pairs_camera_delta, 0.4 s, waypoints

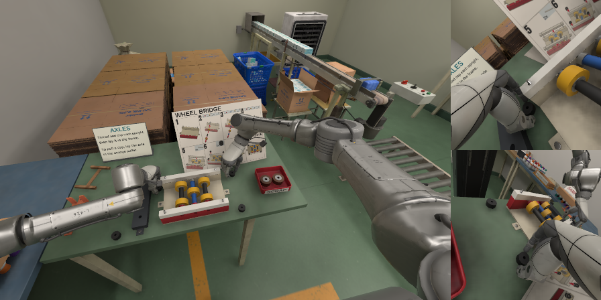R 31 103 827, 0 72 69, -74 46 -49, 20, tips 14 25 134, 16 76 135, 7 47 80, -10 43 71. L -288 157 769, 0 72 69, 5 69 -72, 20, tips 14 -25 134, 16 -76 135, 7 -47 81, -11 -44 72. Base. Camera 664, 0 -72 -69

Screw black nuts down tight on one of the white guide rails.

R: position x=+0 y=+0 z=+1 rotation rx=+0.1 ry=+0.0 rz=+0.0 grip=-5 thumb thumb_x=+1 thumb_y=+4 thumb_z=+0 index index_x=+0 index_y=-4 index_z=+0 middle middle_x=+0 middle_y=+0 middle_z=+0 ring ring_x=+0 ring_y=+0 ring_z=+0 | L: position x=+0 y=+1 z=+0 grip=-6 thumb thumb_x=+1 thumb_y=-4 thumb_z=+0 index index_x=+0 index_y=+5 index_z=+0 middle middle_x=+0 middle_y=+0 middle_z=+0 ring ring_x=+0 ring_y=+0 ring_z=+1 | base forward=+0 left=+0 turn_left=+0.0
